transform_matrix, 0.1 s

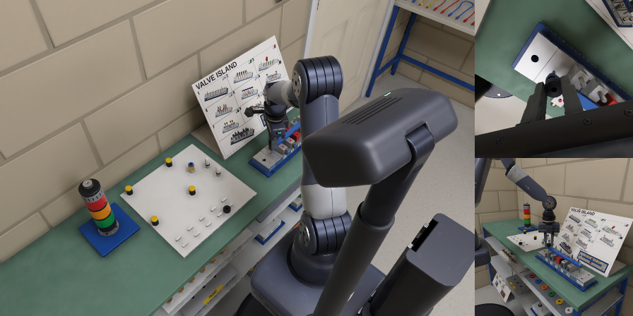R 436 -237 898, 0 -1 -100, 82 -57 0, 23. Base. Camera -132 506 1904, 46 -46 -76, -71 -71 0
matrix: 0.568 0.823 -0.003 0.436 0.823 -0.568 -0.010 -0.237 -0.010 0.003 -1.000 0.898; gripper: 0.023
base: 0.000 0.000 0.000

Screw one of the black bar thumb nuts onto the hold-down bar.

matrix: 0.888 0.460 -0.001 0.435 0.460 -0.888 -0.002 -0.237 -0.002 0.002 -1.000 0.896; gripper: 0.000
